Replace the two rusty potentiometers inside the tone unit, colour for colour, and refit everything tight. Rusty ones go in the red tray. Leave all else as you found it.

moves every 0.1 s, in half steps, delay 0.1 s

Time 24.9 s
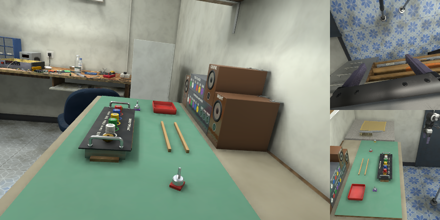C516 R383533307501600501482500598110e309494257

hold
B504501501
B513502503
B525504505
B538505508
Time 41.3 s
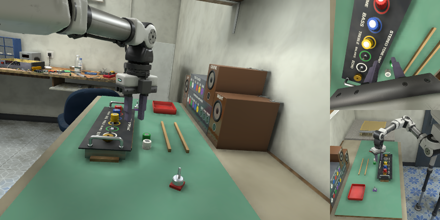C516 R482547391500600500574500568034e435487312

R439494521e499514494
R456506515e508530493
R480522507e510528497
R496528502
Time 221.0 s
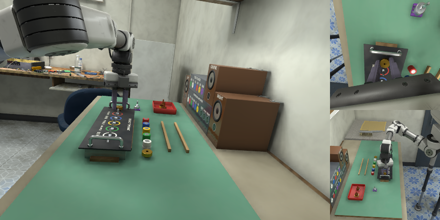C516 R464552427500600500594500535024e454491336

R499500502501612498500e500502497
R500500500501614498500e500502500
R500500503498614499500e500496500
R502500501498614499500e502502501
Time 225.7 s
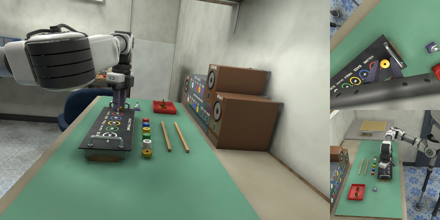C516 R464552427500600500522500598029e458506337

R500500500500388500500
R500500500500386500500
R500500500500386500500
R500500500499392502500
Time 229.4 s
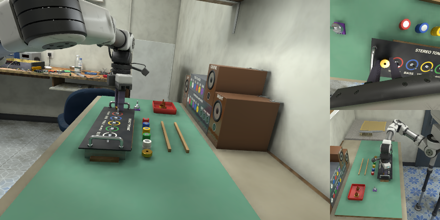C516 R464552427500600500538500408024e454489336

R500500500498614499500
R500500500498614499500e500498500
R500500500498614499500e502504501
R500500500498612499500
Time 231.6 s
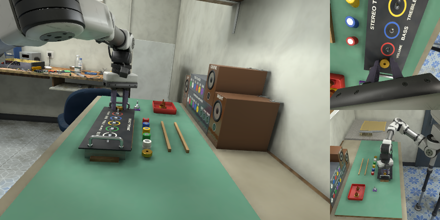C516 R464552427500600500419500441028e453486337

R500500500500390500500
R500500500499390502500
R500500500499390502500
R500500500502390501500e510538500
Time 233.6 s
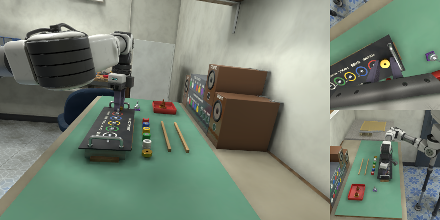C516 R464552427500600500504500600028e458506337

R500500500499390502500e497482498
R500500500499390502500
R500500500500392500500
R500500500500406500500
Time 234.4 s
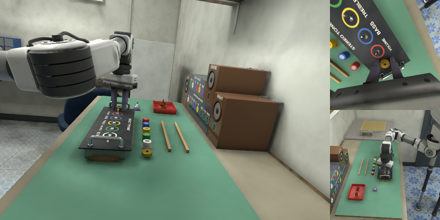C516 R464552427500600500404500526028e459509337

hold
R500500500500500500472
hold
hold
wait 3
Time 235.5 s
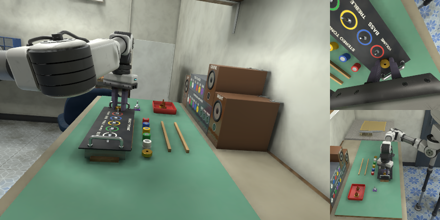C516 R464552427500600500407500538024e459508337

R500500500500606500500
R500500500500610500500
R500500500500610500500
R500500500500610500500
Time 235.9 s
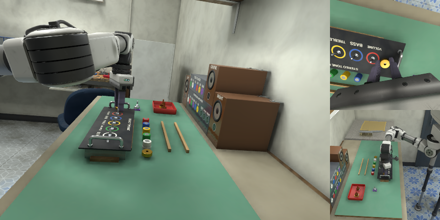C516 R464552427500600500457500590024e458503336

R500500500498610499500
R500500500500610497500
R500500500500610497500
R500500500500610500500
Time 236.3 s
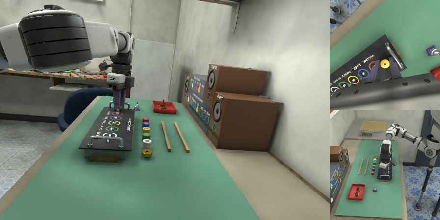C516 R464552427500600500535500594024e456497336

R500500500500612500500
R500500500500612500500
R498500499500610500500
R498500499498610499500e494482501
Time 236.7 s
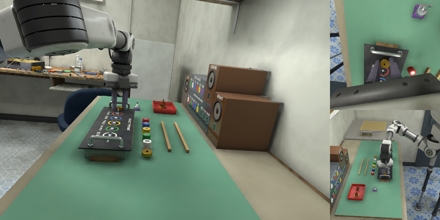C516 R464552427500600500592500538024e454491336

R498500499498610499500e501502498
R498500499500610497500
R498500499500610497500e500500500
R498500499498610499500e503506500
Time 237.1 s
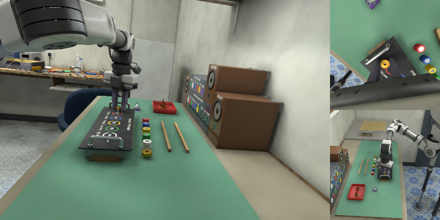C516 R464552427500600500592500460024e454488336

R498500499500610500500
R498500499498612499500e502502501
R498500499498612499500
R498500499500610500500e500502500
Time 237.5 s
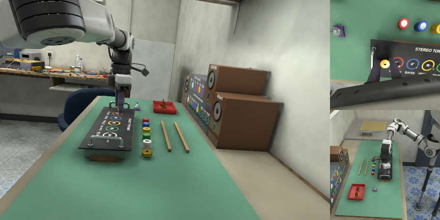C516 R464552427500600500534500406024e454488336

R498500499500610500500e503508500
R498500499500610500500
R498500499500610500500e497492500
R498500499500610500500e502506501
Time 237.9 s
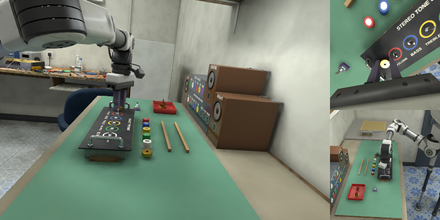C516 R464552427500600500455500411024e453488336

R498500499500602500500
R498500499500584500500e496488502
R500500500498556499500
R500500500500526500500
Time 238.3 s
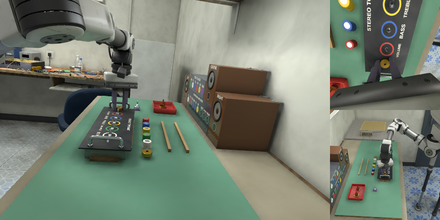C516 R464552427500600500407500463024e453486337

hold
hold
R500500500500500500510
R500500500500500500505
hold
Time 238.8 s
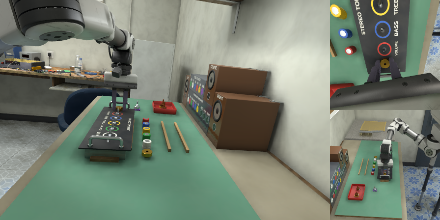C516 R464552427500600500403500474024e453485337

hold
hold
hold
R500500500500496500500
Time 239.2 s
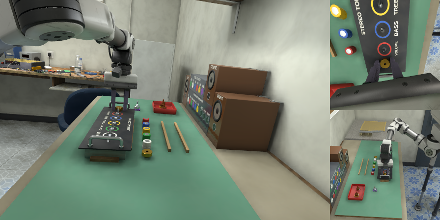C516 R464552427500600500403500474029e453485337

R500500500500472500500
R500500500500444500500
R500500500500418500500
R500500500500400500500
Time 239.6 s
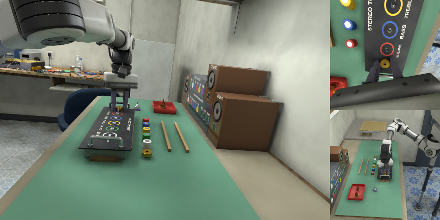C516 R464552427500600500414500448029e453487336

R499500502500392500500
R500500500500390500500
R500500500500390500500e510538500
R500500500499390502500
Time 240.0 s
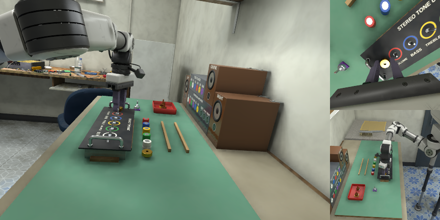C516 R464552427500600500476500403029e455493336

R500500500499390502500
R500500500500390500500
R500500500500388500500
R500500500500388500500
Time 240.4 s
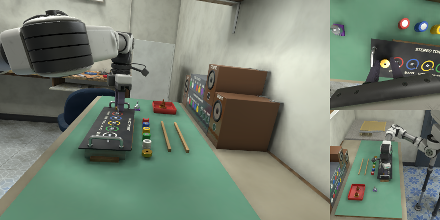C516 R464552427500600500554500416029e457500336

R500500500502390501500
R500500500499390502500
R500500500500390500500
R500500500500390500500e502508501
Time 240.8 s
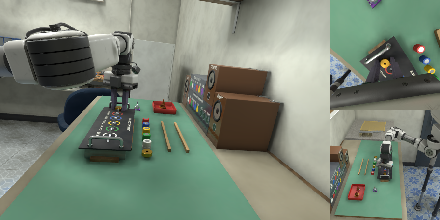C516 R464552427500600500598500482029e458505337

R501500498499390502500e498490499
R500500500499390502500
R500500500500388500500
R500500500502388501500e498498499
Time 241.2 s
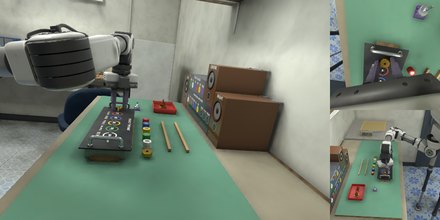C516 R464552427500600500581500558029e458506337

R500500500500390503500e497484498
R500500500499390502500
R500500500500390500500
R500502500500390500500e502510501
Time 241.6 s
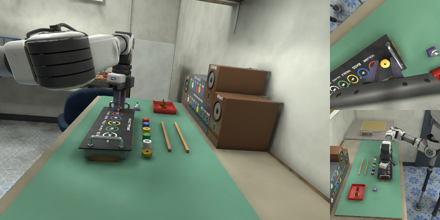C516 R464552427500600500513500599029e458505337

R500500500500390500500e497486498
R500500500500388500500
R500500500499388502500
R500500500499392502500
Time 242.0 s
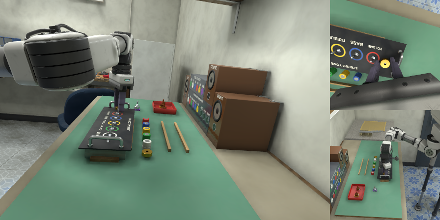C516 R464552427500600500437500578029e458506337

R500500500500408500500
R500500500500428500500
R500500500500460500500
R500500500500486500500
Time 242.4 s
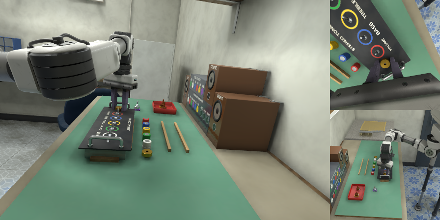C516 R464552427500600500404500527029e459509337

R500500500
hold
R500500500500500500471
hold
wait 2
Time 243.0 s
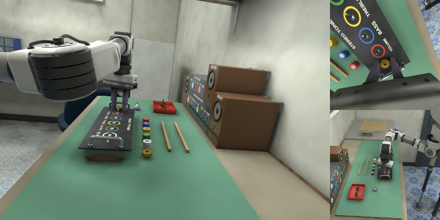C516 R464552427500600500403500525025e459510337

R500500500500506500500
R500500500500528500500
R500500500500554500500
R500500500500582500500
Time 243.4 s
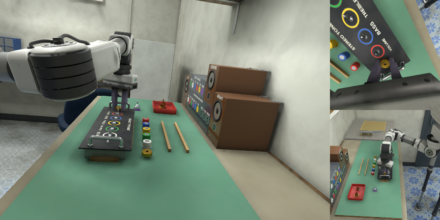C516 R464552427500600500405500533024e459509337

R500500500500600500500
R500500500500608500500
R500500500500610500500
R500500500500610497500
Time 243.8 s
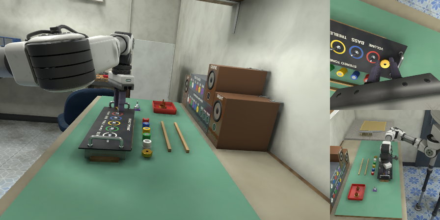C516 R464552427500600500447500585024e458505337

R500500500500610497500
R500500500500610500500
R500500500500610500500
R501500498500610500500
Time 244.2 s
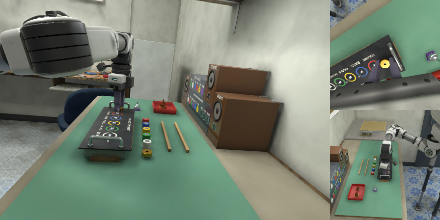C516 R464552427500600500525500597024e457500336

R501500498500610500500
R501500498498610499500
R500500500498610499500
R498500499498612499500
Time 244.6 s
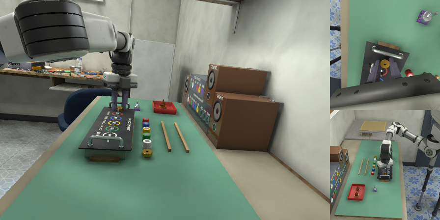C516 R464552427500600500587500550024e455493336

R500500497498610499500
R498500499500594500500e493480500
R500500500500572500500e505516496
R500500500500544500500
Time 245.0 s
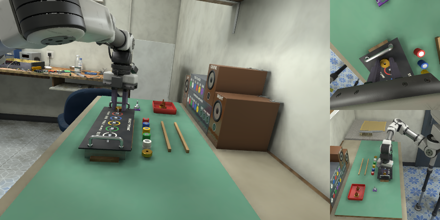C516 R464552427500600500597500478025e453487337

hold
hold
hold
R500500500500534500500
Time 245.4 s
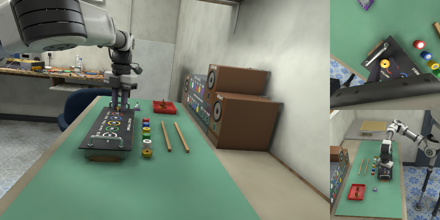C516 R464552427500600500592500460024e454489336

R500500500500566500500
R500500500501580498500e497494500
R500500500500574497500e506518499
R500500500500550500500
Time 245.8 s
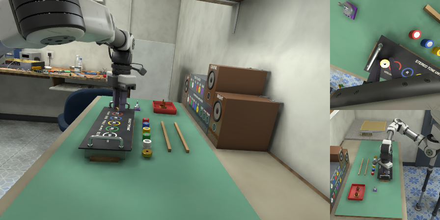C516 R464552427500600500571500430025e453487336

hold
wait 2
R500500500500502500510
R500500500500502500504
hold
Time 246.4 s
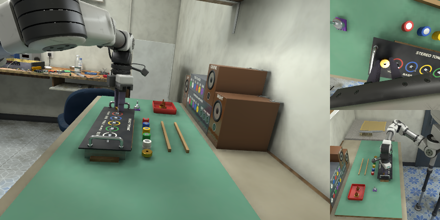C516 R464552427500600500554500416024e454490336

hold
hold
hold
R500496500
R500486500
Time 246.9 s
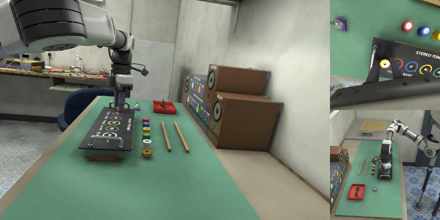C516 R464552427500600500554500416028e454490336

R500474500
R500462500
R500466500
R500482500
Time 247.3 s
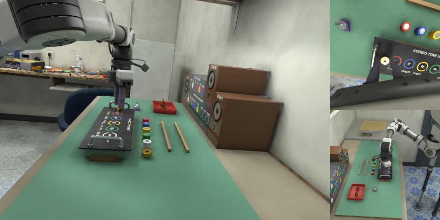C516 R464547427500600500554500416028e453487336

R500496500
hold
hold
R506500485500484500506
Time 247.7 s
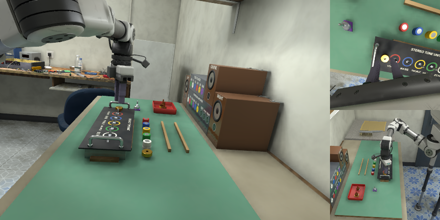C516 R464545427500600500554500416028e453486336

R518498466500468500500
R528500446500452500500
R535504431500440500500
R540508417500432500500
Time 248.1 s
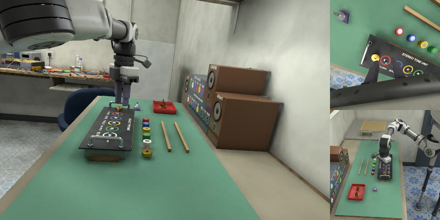C516 R469545419500600500574500433034e451489331

R545508411500430500500
R546508409500430500500
R547510408500432500500
R546512407499432502500
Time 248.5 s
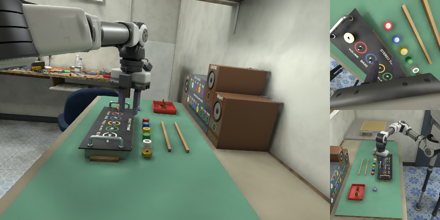C516 R478547400500600501597500478034e444498317

R544512408499430502500
R546512409498430499500e463512462
R545512411500430500500e461496465
R541512416500430500500e469500474
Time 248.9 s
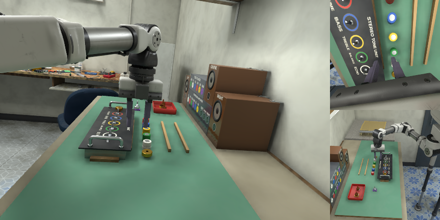C516 R488549380500600500596500528034e437504308

R539512425500432500500
R530514440500444500500
R521512458498460499500
R511506478498478499500
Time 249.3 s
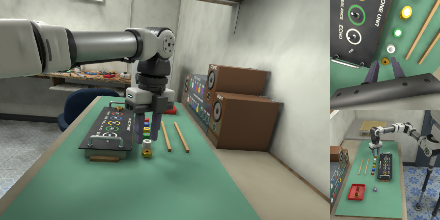C516 R496552365500600500575500566034e431506303

hold
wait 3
R500500500
hold
hold
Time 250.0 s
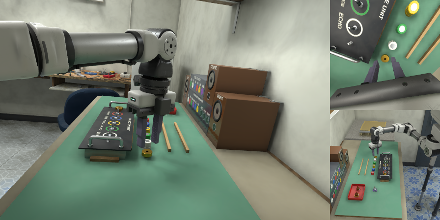C516 R497553364500600500571500571034e430507302

R500512500
R500522500
R500528500
R500528500
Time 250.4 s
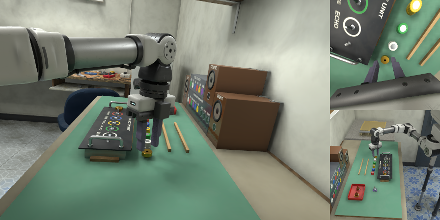C516 R497556364500600500571500571034e430508302

R500524500
R500516500
R500508500
hold
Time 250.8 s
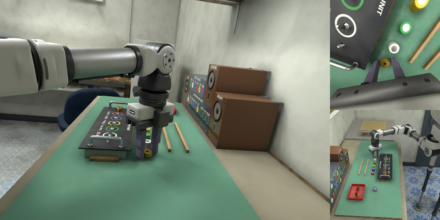C516 R497560364500600500571500571034e430510302

hold
R500500500500500500465
hold
hold
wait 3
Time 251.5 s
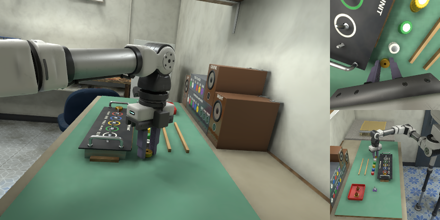C516 R497560364500600500571500571025e430510302

R500498500
R500492500
R500486500500498500500
R497476500500484500500
R492468501500464500500
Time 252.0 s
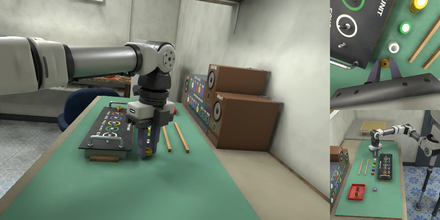C516 R497559364500600500570500571024e430510302

R480460500500442500500
R467456500502428501500e479460492
R457456500502420501500e471460485
R449460501500418500500e471472485
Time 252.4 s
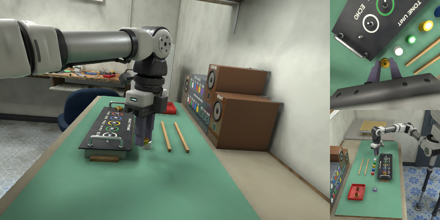C516 R493551364500600500539500592024e428505300

R446468502499418502500e465468483
R444476501499418502500e465472486
R444480501500418503500
R449488501502420501500
